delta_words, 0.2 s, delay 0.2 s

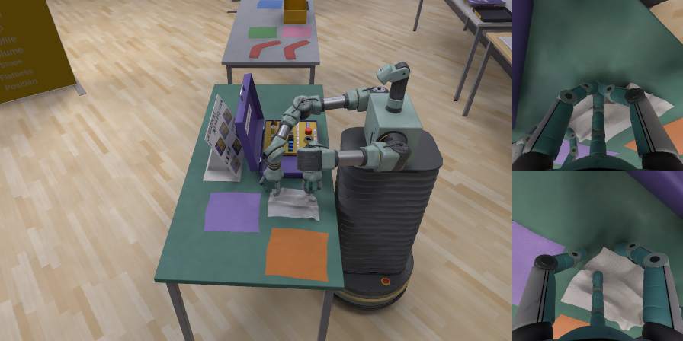R 33 1337 1385, -5 100 -2, 100 5 -7, 47, tips 0 -27 147, 34 17 147, -25 15 147. L 215 1320 1359, -3 100 -1, 84 2 -54, 1, tips 0 10 146, 6 -2 148, -8 -3 146. Base. Camera 1354, -2 66 75, 100 4 0

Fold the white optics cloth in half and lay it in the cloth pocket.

R right 4 down 3 near 8 tipaway 0 close 12t500510500i499502500m507495500 L right 0 open 39t500472481i464520463m536519468 B500500500
